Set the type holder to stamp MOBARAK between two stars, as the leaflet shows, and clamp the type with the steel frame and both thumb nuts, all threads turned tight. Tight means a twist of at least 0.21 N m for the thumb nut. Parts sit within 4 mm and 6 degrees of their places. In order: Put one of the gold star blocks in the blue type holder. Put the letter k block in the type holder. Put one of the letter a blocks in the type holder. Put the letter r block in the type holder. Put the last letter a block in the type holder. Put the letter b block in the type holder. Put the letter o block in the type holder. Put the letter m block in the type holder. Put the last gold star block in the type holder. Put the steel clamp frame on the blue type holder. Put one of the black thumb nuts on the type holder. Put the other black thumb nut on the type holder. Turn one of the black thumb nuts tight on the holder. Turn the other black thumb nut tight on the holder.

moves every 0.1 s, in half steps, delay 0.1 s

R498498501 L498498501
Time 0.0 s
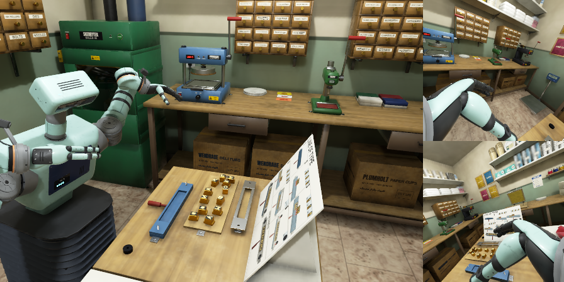C524 R420578416528538588596489474081t513490603i518589604m503590605e348623357 L464581543575555464459496409081t513510603i518411604m503411605e403577605

R496492502 L496492502e493492499
R495480503e485478501 L495482503499500498500e474474498
R493468504499500498500e475460504 L493468504e465452499
R490458503e472450506 L491458505e465436499
R492450502e474442507 L491450505e466428496
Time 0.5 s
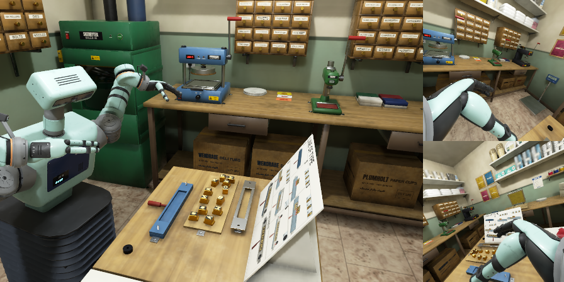C524 R419573417528539588596488474081t513490603i518589604m503590605e346618357 L463576543576555464459496409081t513510603i518411604m503411605e398571605

R496444502e479434507 L495444503e468426492
R501448502e483440507 L500450500e478432494
R500458500e485450506 L501458502499500498500e485440497
R500460500e485454506 L499458503e487444498
R498460501499500498500e486456508 L496460502e490444499
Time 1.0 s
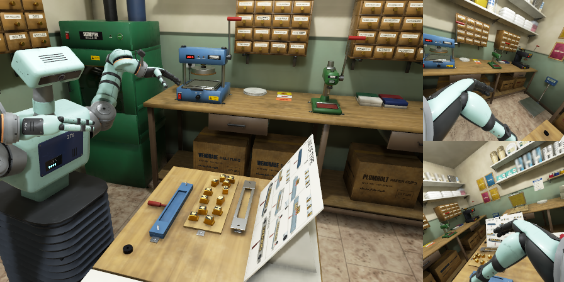C524 R419560417528538588596488474081t513490603i518589604m503590605e340602359 L463562543576554464460496409081t513510603i518411604m503411605e390552603

R498458501e488454507 L498460501e489442497
R498458501e488452507 L498458501e488442495
R498462501e489454506 L498460501e491444496
R500462500e489456506 L499462503e491444496
R501458502e491452505 L501458502e490442494
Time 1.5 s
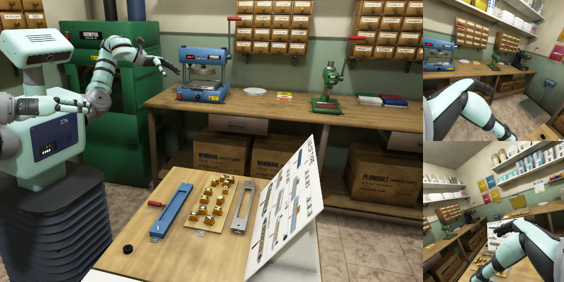C524 R419549417528539588596487475081t513490603i518589604m503590605e336589360 L462552543576554464459496409081t513510603i518411604m503411605e386536602

R501458502e491450505 L500456500e489442492
R500460500e491454505 L498460501501500502500e489444492
R500462500501502502500e491456505 L498462501e490446494
R500462500e491454505 L500462500e489446492
R500466500e491458505 L501468502e489446492
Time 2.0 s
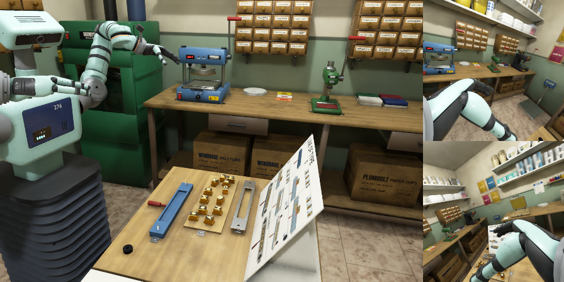C524 R419539417528538588596488474081t513490603i518589604m503590605e334576362 L463541543576555465460496409081t513510603i518411604m503411605e383521600

R500478500e489466504 L501478502e492452493
R500490500e492480502 L500488500e493470492
L500496500e495490496
Le497502499
hold
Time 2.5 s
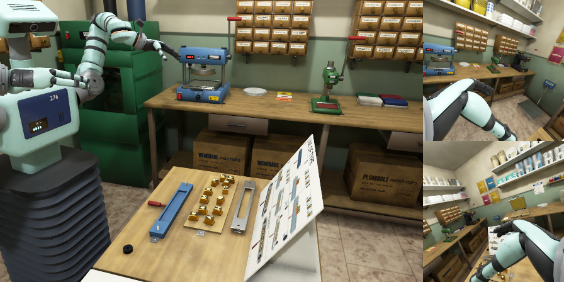C524 R420536416528538588596489474081t513490603i518589604m503590605e332569363 L464538543575555464460496409081t513510603i518411604m503411605e381510598

hold
hold
B506500503
B519501510
B533503518
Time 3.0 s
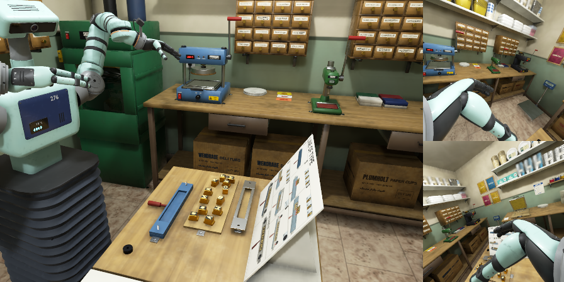C524 R420535417528538588596488475081t513490603i518589604m503590605e333569362 L463537544576555465460496408081t513510603i518411604m503411605e381511598

B545504524
B552504528
R516500500 B554504529
B550504527
B541504522
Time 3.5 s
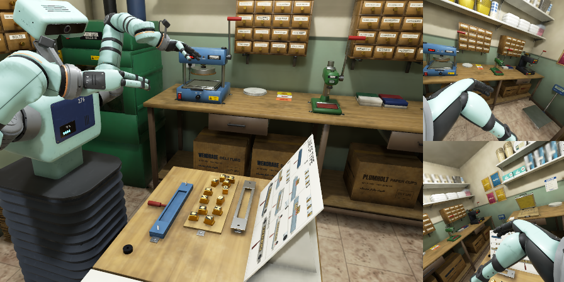C524 R457536416519538590598489484081t513490603i518589604m503590605e369569355 L487538546578556473469496405081t513510603i518411604m503411605e396511594

B529503516
B514501508
L485494506500500500500
hold
hold
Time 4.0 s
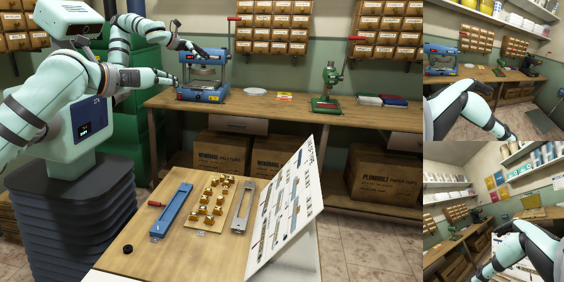C524 R467535419516539591599488488081t513490603i518589604m503590605e388569352 L492538550580555476473496404081t513510603i518411604m503411605e402511593

hold
hold
hold
hold
L492494502
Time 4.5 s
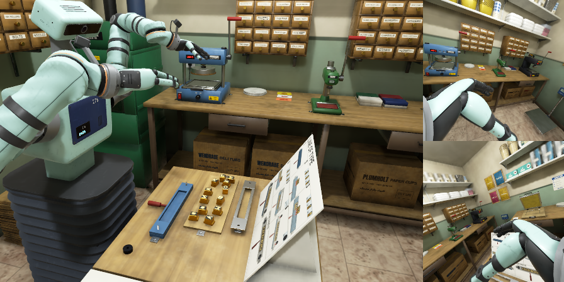C524 R469535418515538591599489488081t513490603i518589604m503590605e388569352 L494538549579556476473496404081t513510603i518411604m503411605e403511592

hold
hold
L502502499498500501500
L503514494489502506500e507504505
L504528486476504511500e512508509
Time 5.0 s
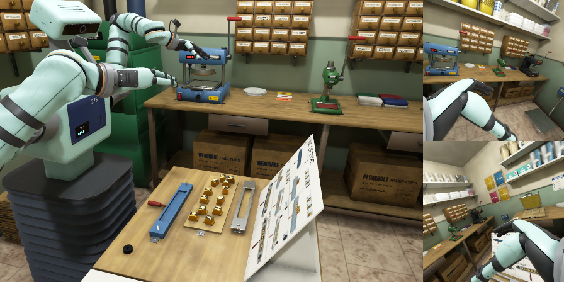C524 R467535418516538591599489488081t513490603i518589604m503590605e388569352 L493539549579556475473495404081t513510603i518411604m503411605e403511592

L504542477463506516500e521512514
L501556465450506521500e529518520
L499566453436504528500e537526523
L496570438420500537500e544534526
L492568427406494544500e548542529
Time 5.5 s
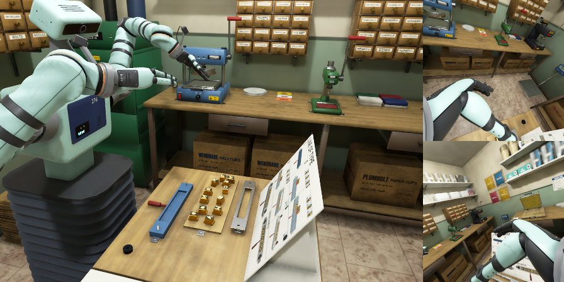C524 R467535418516538591599489488081t513490603i518589604m503590605e388569352 L494554538567552446476447419081t513510603i518411604m503410605e410515596

L486558421394484553500e549550532
L485540417386476562500e551560536
L488522420378466573500e553568535
L499506432375454584500e550578534
L517494452374444594500e548586529
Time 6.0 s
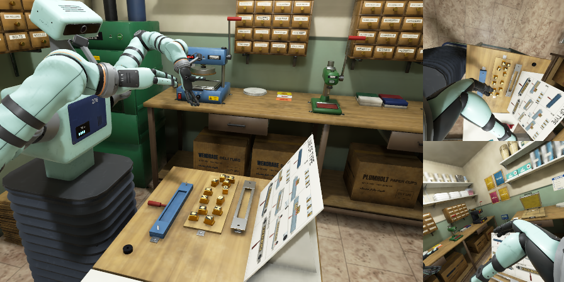C524 R468535418516538591599489488081t513490603i518589604m503590605e388569352 L491565515565515425533406510081t513510603i518411604m503410605e423528604

L538494473375438605500e542594527
L555504497380434613500e536598524
L569524522386430621500
L573550538392430625500
L564582547401430624500
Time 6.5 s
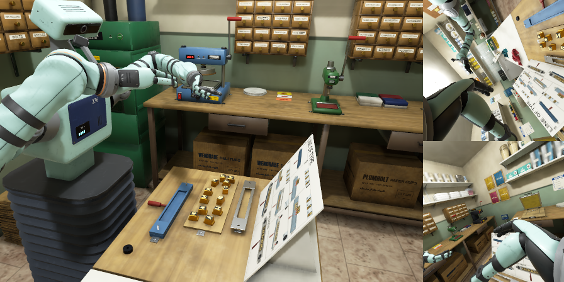C524 R468535418516538591599489488081t513490603i518589604m503590605e388569352 L506568514585531458535526590081t513510603i518411604m503410605e433552611

L550608550412432623500
L530626547421434618500e496596502
L508636539433440612500e494590497
L488636529443446604500e492576493
L474624519453452594500e489566492
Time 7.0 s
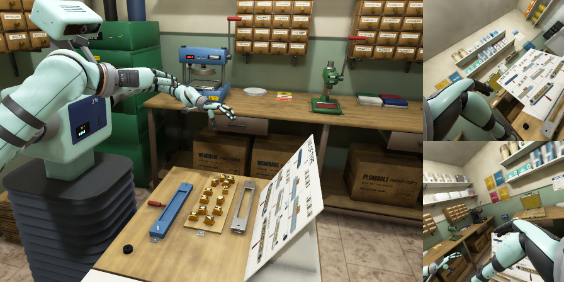C524 R468535418516538591599489488081t513490603i518589604m503590605e388569352 L514603526543579456428560536081t513510603i518411604m503410605e434577612

L463606511464460581500e487554493
L459586504473468567500e489544492
L462564500480476552500e492534493
L470542498488484536500e495520496
L483522498494492519500e500510496
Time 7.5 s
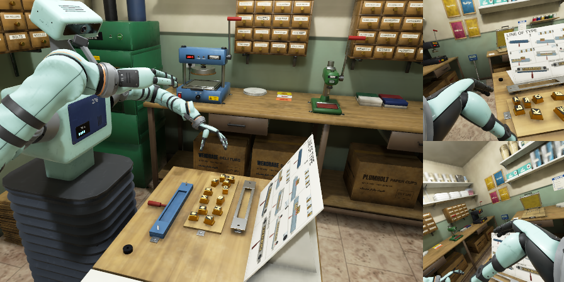C524 R468535418516538591599489488081t513490603i518589604m503590605e388569352 L504628527507579439400506497081t513510603i518411604m503410605e430591610

L493506499499498507500e501504497
L496498502501500502500
L498496501
hold
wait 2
L497494499
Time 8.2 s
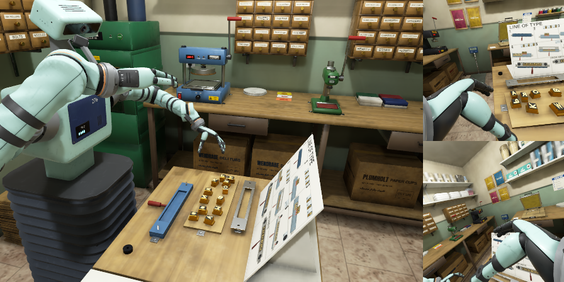C524 R468535418516538591599489488081t513490603i518589604m503590605e388569352 L502630527503579439400500495081t513510603i518411604m503410605e430593610

hold
hold
L496496502
hold
hold
hold
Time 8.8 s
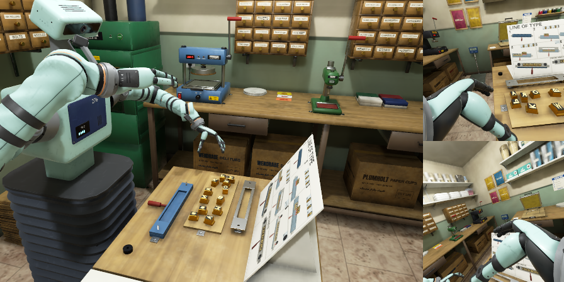C524 R468535418516538591599489488081t513490603i518589604m503590605e388569352 L502629527503579439400500495081t513510603i518411604m503410605e430592610

R497496504506500503500
R497494511519498510500e503504501
R496490518534496516500e503510501
R497486520547494524500e505514502
R497482520559492534500e505518502
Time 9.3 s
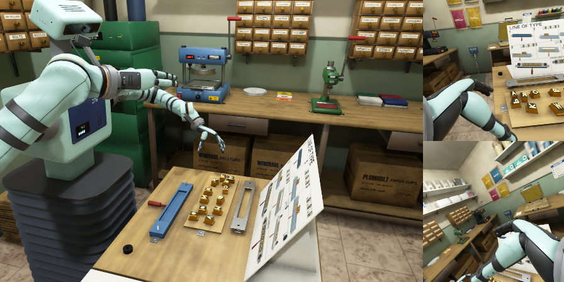C524 R467533421511522597599500489081t513490603i518589604m503590605e388570352 L502629527503579439400500495081t513510603i518411604m503410605e430592610

R501480518570490541500e509520504
R505476513582488551500e509524504
R510476506593486563500e506528503
R519480494602484574500e507530505
R531488481611480583500e506532506
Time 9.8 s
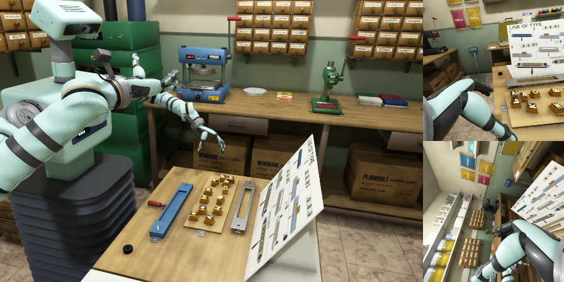C524 R470526424508451587586547519081t513490603i518589604m503590605e390576353 L502629527503579439400500495081t513510603i518411604m503410605e430592610

R541504471619478590500
R551526461623476597500
R558550457629474603500
R562578459634472607500
R560604467635474606500
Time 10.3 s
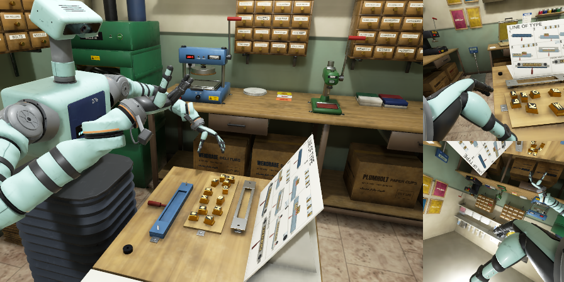C524 R486532412566425506526531591081t513490603i518589604m503590605e391585355 L502629527503579439400500495081t513510603i518411604m503410605e430592610

R550628479636478608500e502538512
R537644496635484606500e499532510
R519652510632490604500e500530512
R500654525623496601500e498530513
R482650535615502599500e498530513
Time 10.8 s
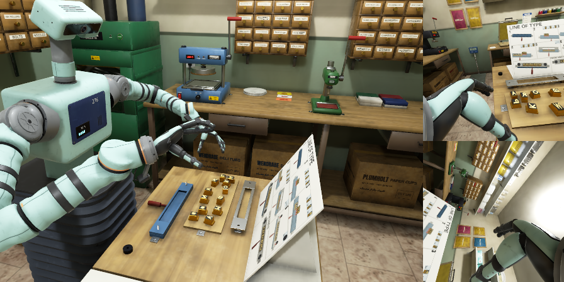C524 R498574409594531487532434568081t513490603i518589604m503590605e391596359 L502629527503579439400500495081t513510603i518411604m503410605e430592610

R468638545605510593500e498526513
R456624549592514589500e497522511
R449606548579516582500e497520511
R448588547565516574500e499518510
R448570542553516564500
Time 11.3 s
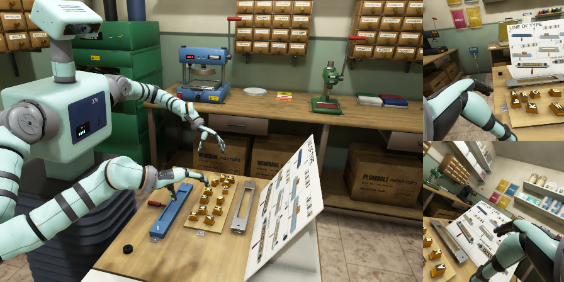C524 R486612423542583537589455501081t513490603i518589604m503590605e390605363 L502629527503579439400500495081t513510603i518411604m503410605e430592610

R453554535541516555500
R461540528530512543500
R470526521522508531500
R479516511513506520500
hold
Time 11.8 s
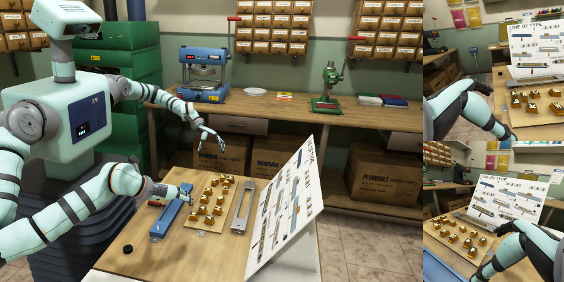C524 R474624432513579560598498482081t513490603i518589604m503590605e389608365 L502629527503579439400500495081t513510603i518411604m503410605e430592610

hold
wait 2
R498496501
R497494499
hold
hold
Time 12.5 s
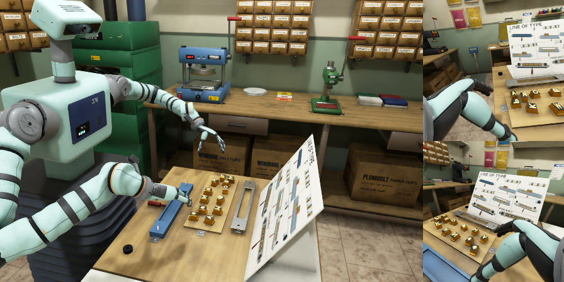C524 R474624432512579561598500481081t513490603i518589604m503590605e389608364 L502629527503579439400500495081t513510603i518411604m503410605e430592610

hold
Rm500498500
Ri498500500m500483498
Ri496500500m500460486
Ri496500500m501453466
Ri497500500m502467462
Rm502486472
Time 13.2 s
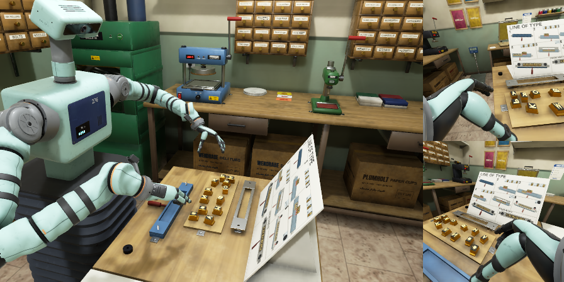C524 R474624432512579561598500481064t513490603i514589604m504543582e389608364 L502629527503579439400500495081t513510603i518411604m503410605e430592610

Rm501497488
Rm500499496
Rt500501500i500499500
R505502504t500506501i500494501
R513508511t500512501i500489501
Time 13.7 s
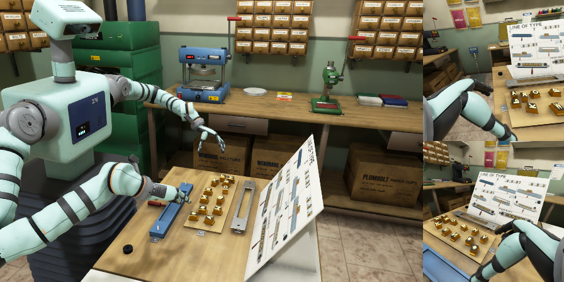C524 R474625432512579561598500481059t513490603i513588604m505536563e389608364 L502629527503579439400500495081t513510603i518411604m503410605e430592610

R524516519500498500500t500515501i500485501
R536524528503498501500t500513500i500486500
R551530536t500512500i500487500
R560538543504498498500t500503500i500497500
R557540542t501514499i501487499m500500498
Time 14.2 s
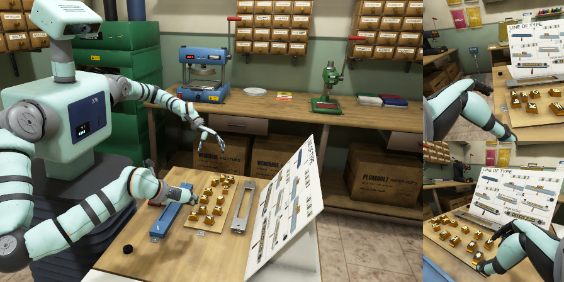C524 R484632440510578562598501483030t513509605i513567605m505536563e397613371 L502629527503579439400500495081t513510603i518411604m503410605e430592610

R550536537502500499500t500502500i500497500m500500499
R531530524502500499500t500503500 L497496499
R513524511t499499500m500500501
R504514503
Rt500501500
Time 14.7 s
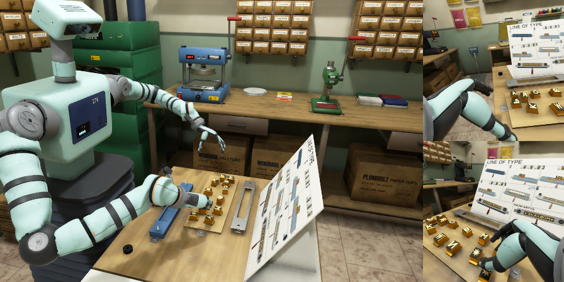C524 R494641447510577563599501484023t513514604i513564605m505536562e406619381 L502629527503579439400500495081t513510603i518411604m503410605e430592610

R497500499
R497498499
hold
R499500507
R501504518
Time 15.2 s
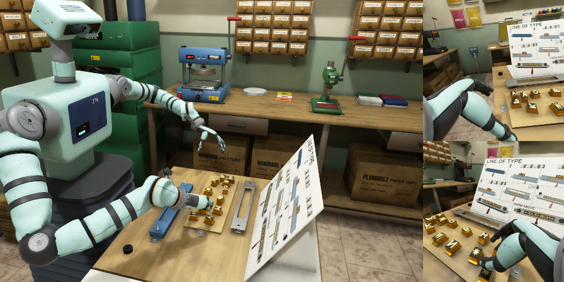C524 R494641447510577563599500484022t513515604i513564605m505536562e406619381 L502629527503579439400500495081t513510603i518411604m503410605e430592610

R502508529
R504512532501498497500
R503514526
R500518513
R497518504
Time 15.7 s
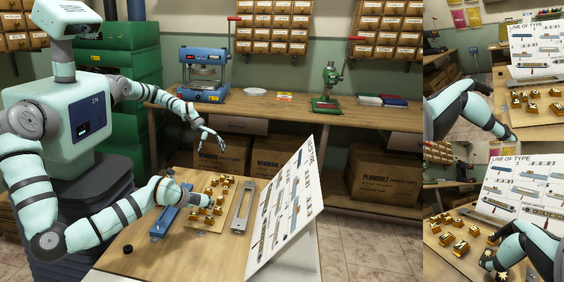C524 R496645454510576564599499485022t513515604i513564605m505536562e408622386 L502629527503579439400500495081t513510603i518411604m503410605e430592610

R497518499
R497512499
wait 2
Rt500501500i500499500
Rt500505500i500495500
hold
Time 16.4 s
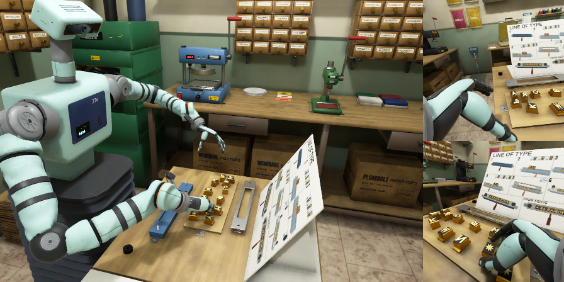C524 R496649455510576564599499485022t513515604i513564605m505536562e407624388 L502629527503579439400500495081t513510603i518411604m503410605e430592610

Rt500505500i500496500
Rt500504500i500496500
Rt500504500i500496500
Rt500504500i500496500
Rt500505500i500495500
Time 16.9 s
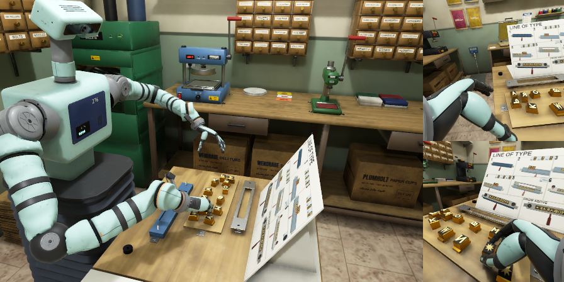C524 R496649455510576564599499485013t513521605i513557605m505536562e407624388 L502629527503579439400500495081t513510603i518411604m503410605e430592610

Rt500502499i500498499
Rt500508498i500492498m500500498
Rt501514496i502487496m500500497
Rt501516495i502485495
Rt501517495i502484495m500500497
R497486499m500500497
R497472499
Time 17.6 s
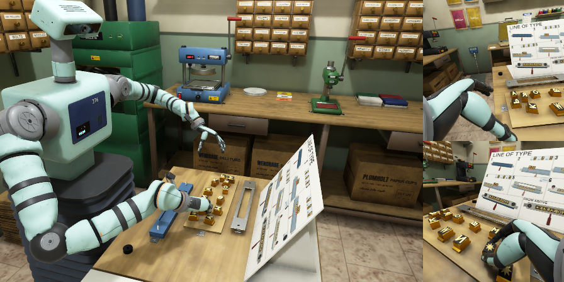C524 R496649455510576564599499485009t513524604i513555605m505536559e407624388 L502629527503579439400500495081t513510603i518411604m503410605e430592610

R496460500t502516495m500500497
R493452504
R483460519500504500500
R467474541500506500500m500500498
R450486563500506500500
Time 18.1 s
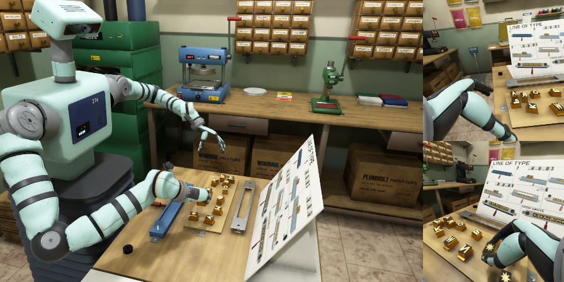C524 R494640456511576564599499483009t513524604i513555605m505537555e408623387 L502629527503579439400500495081t513510603i518411604m503410605e430592610

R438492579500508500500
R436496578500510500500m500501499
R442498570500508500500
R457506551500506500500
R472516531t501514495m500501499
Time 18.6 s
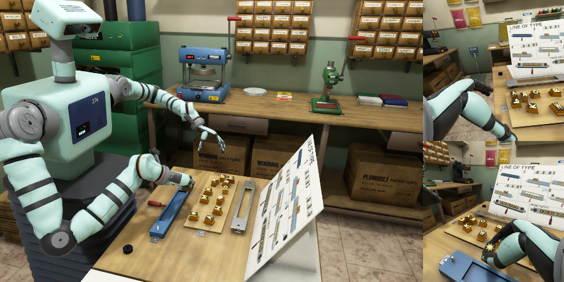C524 R479638476516576562597499476006t513526604i513552605m505537553e403633402 L502629527503579439400500495081t513510603i518411604m503410605e430592610

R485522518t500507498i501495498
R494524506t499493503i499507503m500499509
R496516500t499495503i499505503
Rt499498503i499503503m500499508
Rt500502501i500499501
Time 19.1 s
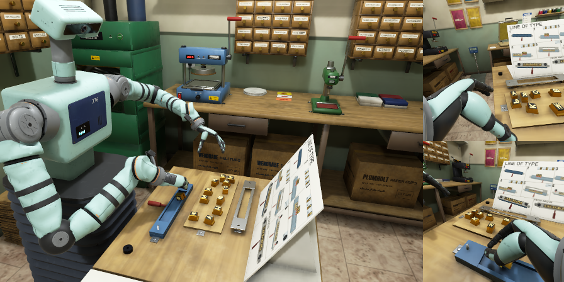C524 R476644481517577562597499474000t513531603i514548604m505536559e399636406 L502629527503579439400500495081t513510603i518411604m503410605e430592610

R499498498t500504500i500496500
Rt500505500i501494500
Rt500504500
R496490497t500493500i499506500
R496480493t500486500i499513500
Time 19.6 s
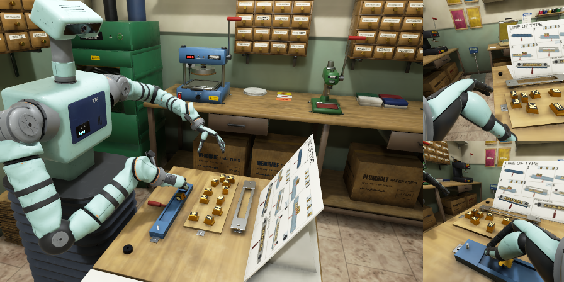C524 R476644481517577562597499475000t513534605i514545606m505536562e399636406 L502629527503579439400500495081t513510603i518411604m503410605e430592610

R493474479498500501500t500482500i499518500
R486478458494500501500t500485500i499514500
R482486442492500502500
R480490434492500502500
R484494441492500502500e485484451
